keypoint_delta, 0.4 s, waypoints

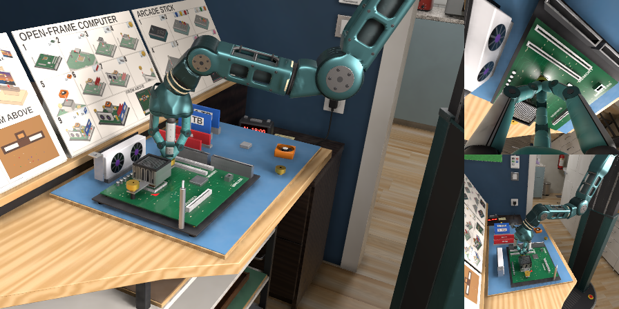R -104 476 1038, -2 100 1, 92 2 -39, 0, tips 0 -7 153, 6 4 153, -7 4 152. Base. Camera 563, 3 41 91, 100 -7 0

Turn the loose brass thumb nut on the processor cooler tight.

R499514500513501522495500475t500518489i478487484m520488485 B500500500
